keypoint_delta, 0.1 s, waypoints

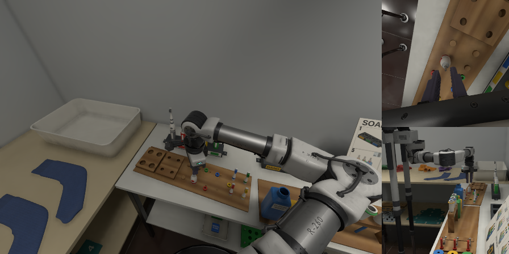R 12 526 365, 0 100 0, -27 0 96, 20. Base. Camera 1427, 0 65 76, 100 0 0

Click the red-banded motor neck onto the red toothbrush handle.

R502528502500500500500500500 B500500500
